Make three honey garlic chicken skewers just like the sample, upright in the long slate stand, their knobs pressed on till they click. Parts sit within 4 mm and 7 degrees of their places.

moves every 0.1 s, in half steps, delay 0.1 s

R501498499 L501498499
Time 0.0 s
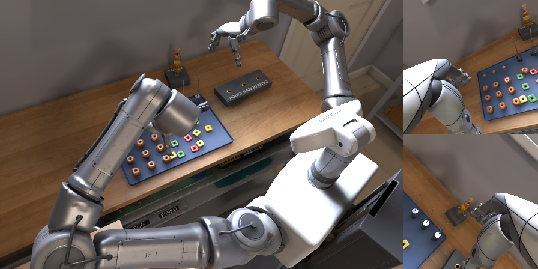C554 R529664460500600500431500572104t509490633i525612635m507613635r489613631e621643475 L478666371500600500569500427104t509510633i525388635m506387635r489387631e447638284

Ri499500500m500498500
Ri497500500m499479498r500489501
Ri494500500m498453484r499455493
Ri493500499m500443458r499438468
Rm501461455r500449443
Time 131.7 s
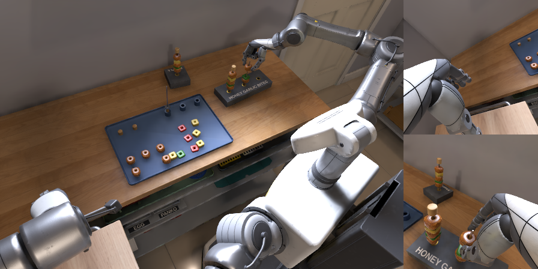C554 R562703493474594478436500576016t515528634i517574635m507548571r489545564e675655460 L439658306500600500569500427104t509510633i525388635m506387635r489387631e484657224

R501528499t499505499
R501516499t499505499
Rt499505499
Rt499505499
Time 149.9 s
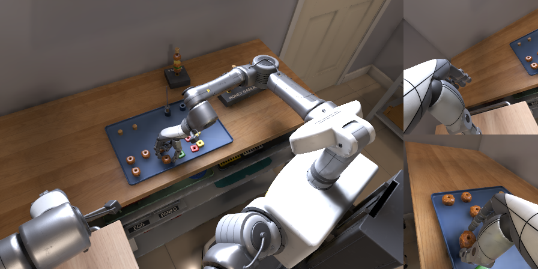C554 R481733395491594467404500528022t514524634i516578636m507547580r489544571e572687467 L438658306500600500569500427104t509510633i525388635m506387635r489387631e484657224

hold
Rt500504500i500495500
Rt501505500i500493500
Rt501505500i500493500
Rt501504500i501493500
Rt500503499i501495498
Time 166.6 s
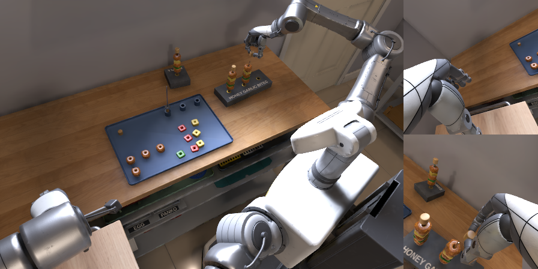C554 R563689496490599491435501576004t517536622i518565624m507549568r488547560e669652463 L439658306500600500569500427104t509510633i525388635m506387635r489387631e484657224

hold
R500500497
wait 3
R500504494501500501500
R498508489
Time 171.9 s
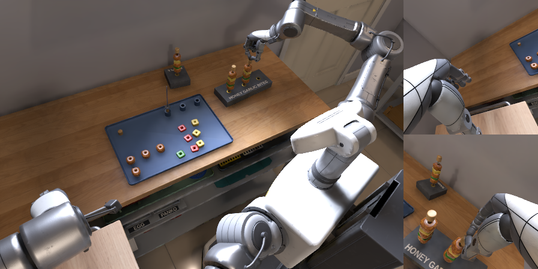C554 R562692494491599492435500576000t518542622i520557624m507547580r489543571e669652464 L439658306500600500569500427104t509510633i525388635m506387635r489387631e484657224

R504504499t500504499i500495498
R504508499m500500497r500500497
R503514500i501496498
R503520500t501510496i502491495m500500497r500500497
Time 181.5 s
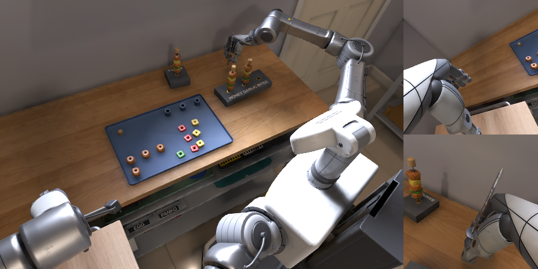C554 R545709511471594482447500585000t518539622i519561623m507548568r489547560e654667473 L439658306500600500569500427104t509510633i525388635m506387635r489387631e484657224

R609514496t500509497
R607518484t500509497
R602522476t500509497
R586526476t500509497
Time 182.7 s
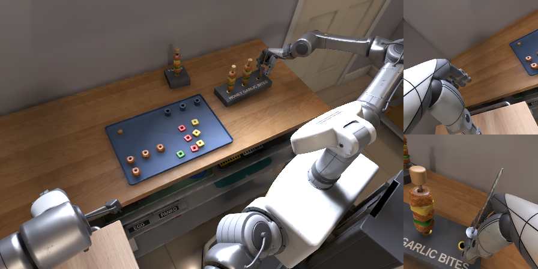C554 R581720506471594482447500585000t518539622i519561623m507548568r489547560e682652453 L439658306500600500569500427104t509510633i525388635m506387635r489387631e484657224

Rt500509497
Rt500509497
Rt500509497
R499498499t500509497
Rt500509497
R500498497t500509497
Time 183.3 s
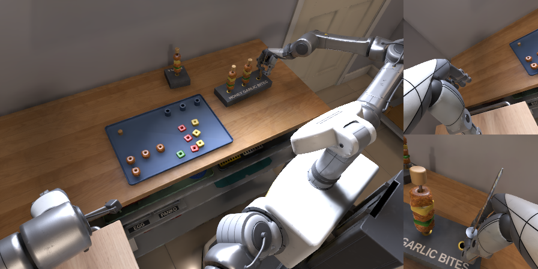C554 R581720506471594482447500585000t518539622i519561623m507548568r489547560e682652453 L439658306500600500569500427104t509510633i525388635m506387635r489387631e484657224

Rt500509497
Rt500509497
Rt499509497
R499500499t499509497
R497502497501500501500t499509497
R495504494503500503500t499509497
R495506494t499509497
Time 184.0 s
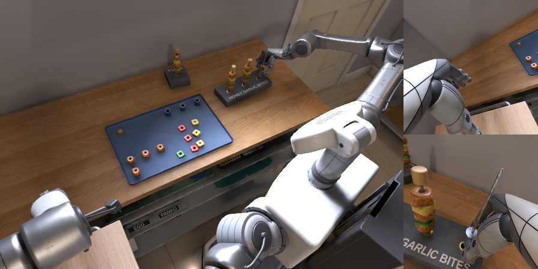C554 R580721506471594482447499585000t518539622i519561623m507548568r489547560e682652453 L439658306500600500569500427104t509510633i525388635m506387635r489387631e484657224

R497508497t499509497
R500508500t499509497
R501510499t499509497
R501510499t499509497
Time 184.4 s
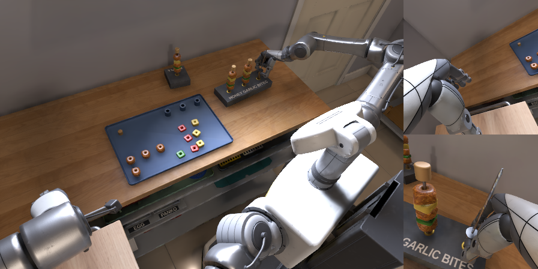C554 R579722505470594483447498585000t518539622i519561623m507548568r489547560e682653453 L439658306500600500569500427104t509510633i525388635m506387635r489387631e484657224

R501510499t499509497
R501510499t499509497
R501510499t499509497
R501510499t499509497
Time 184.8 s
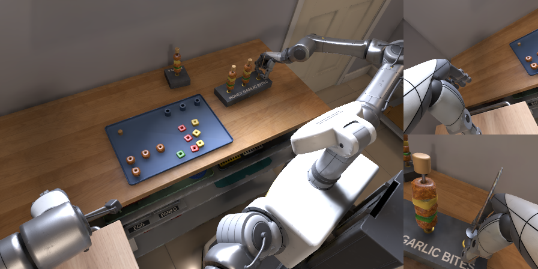C554 R579725505470594483447498585000t518538622i519561623m507548568r489547560e682654454 L439658306500600500569500427104t509510633i525388635m506387635r489387631e484657224

R501510499503500500500t499509497
R501510499t499509497
R501510499500500500500t499509497
R501510499t499509497
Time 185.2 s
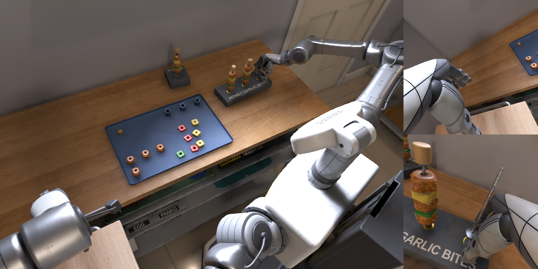C554 R579727505470594484447497585000t518538622i519561623m507548568r489547560e681655454 L439658306500600500569500427104t509510633i525388635m506387635r489387631e484657224

R501510499t499509497
R501508499t499509497
Rt499509497
Rt499509497
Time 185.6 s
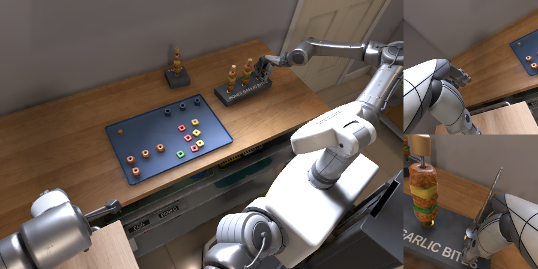C554 R579729505470594484447498585000t518538622i519561623m507548568r489547560e681656455 L439658306500600500569500427104t509510633i525388635m506387635r489387631e484657224

Rt499509497
Rt499509497
Rt499505498i501495498
R501504499t500501500i500499500
Rt500499500i500501500
hold
Rt500499500i500501500
Rt500498500i500502500
R501502499t499495501i499505501
Rt498489501i498512501m500499505r500498505
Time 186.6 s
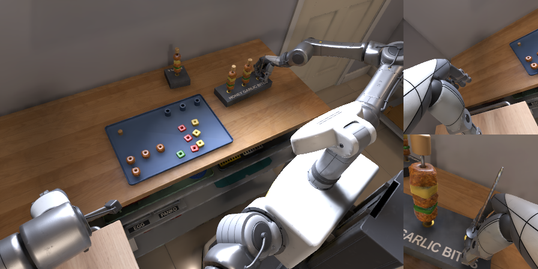C554 R579730505470594484447498585002t518537621i519563622m507548568r489547560e681656455 L439658306500600500569500428104t509510633i525388635m506387635r489387631e484657224

R507496502t497484501i497517500m500498508r500497507
R515486508t497483501i498517500m500498508r500497507
R519464509t498487501i499509500m500500506r500499505
R512432505t500499501i500499501m500501504r500500504
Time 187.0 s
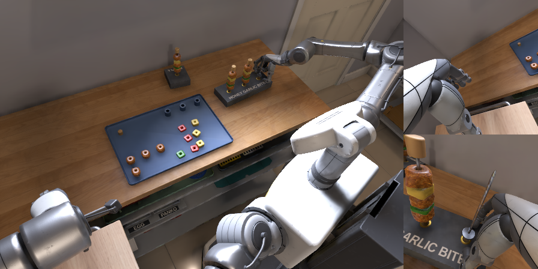C554 R581728507470594483447498585028t515520622i517581623m507546577r489543568e682655454 L439658306500600500569500427104t509510633i525388635m506387635r489387631e484657224

R504406499t501505500i501495501
R500392497t501506500
R497388497t501504500i500498500m500500501
R495390491
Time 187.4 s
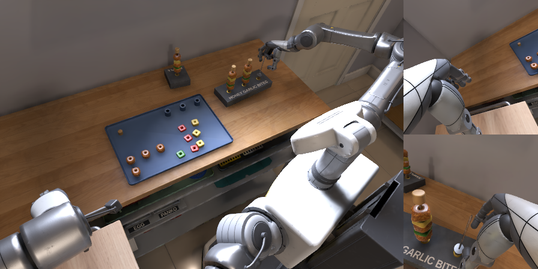C554 R582708507470594484447498585023t515523622i517578624m507547580r489544571e683647450 L439658306500600500569500428104t509510633i525388635m506387635r489387631e484657224

R484404474
R465430446
R449456422
R439476412
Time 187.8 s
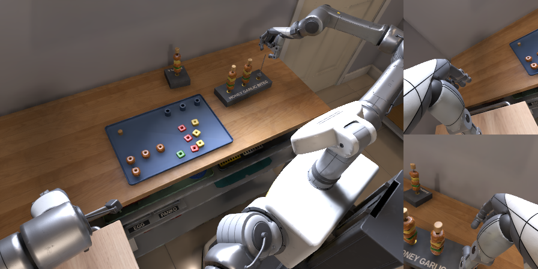C554 R576690499470594484447498585022t515524622i517577624m507547580r489544571e684643448 L439658306500600500569500428104t509510633i525388635m506387635r489387631e484657224

R435490410
R432498413e462536550
R431504414497500500500
R428510417
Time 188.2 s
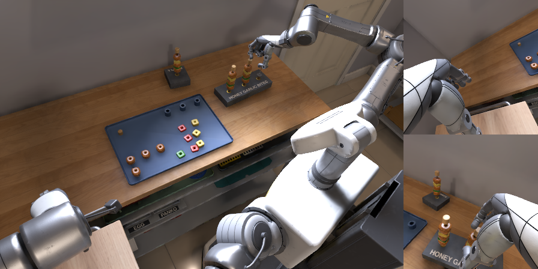C554 R562688480470594484447498585022t515524622i517577624m507547580r489544571e679649455 L439658306500600500569500427104t509510633i525388635m506387635r489387631e484657224

R425516420
R425520422
R423524424
R422528428500502500500
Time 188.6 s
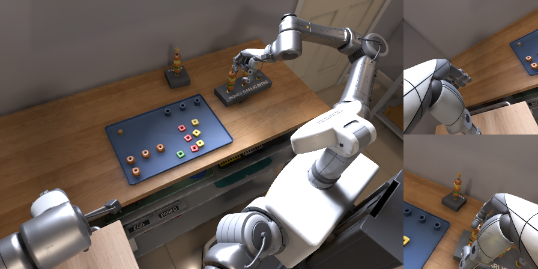C554 R544693461470594483448499585022t515524622i517577624m507547580r489544571e655661473 L439658306500600500569500428104t509510633i525388635m506387635r489387631e484657224

R421532431
R420536432
R420538435
R421538436
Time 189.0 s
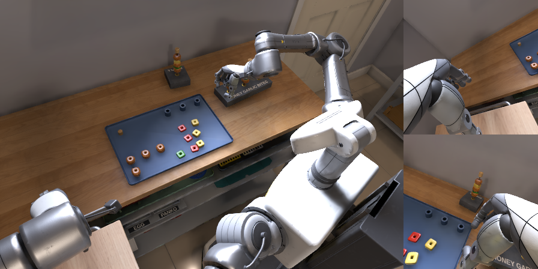C554 R528700448470594483448499586021t515524622i517577624m507547580r489544571e633667479 L438658306500600500569500428104t509510633i525388635m506387635r489387631e484657224

R422538438500500500500
R421538436
R421538436499500501500
R421538436
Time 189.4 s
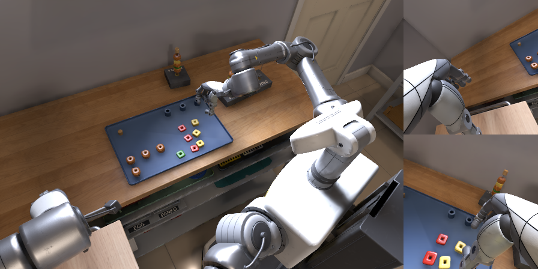C554 R511708434471594483448499586021t515524622i517577624m507547580r489544571e605673480 L438658306500600500569500428104t509510633i525388635m506387635r489387631e484657224

R422540438500502500500
R422538438
R422538438
R427536442499500501500
